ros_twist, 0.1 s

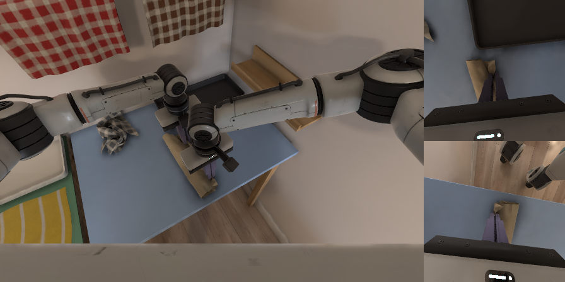R 389 7 24, 2 -4 -100, -53 85 -4, 2. L 523 92 23, 4 -2 -100, 53 -85 3, 7. Base. Head 0 56. Camera 141 0 573, 56 0 -83, 0 -100 0

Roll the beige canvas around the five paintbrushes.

right_twist: {linear: {x: -0.010, y: 0.001, z: -0.013}, angular: {x: 0.06, y: 0.05, z: 0.01}}
right_gripper: {position: 0.000}
left_twist: {linear: {x: -0.006, y: 0.009, z: -0.014}, angular: {x: 0.06, y: 0.08, z: 0.02}}
left_gripper: {position: 0.006}
cmd_vel: {linear: {x: 0.000, y: 0.000}, angular: {z: 0.00}}
head: {pan: 0.00, tilt: 0.00}
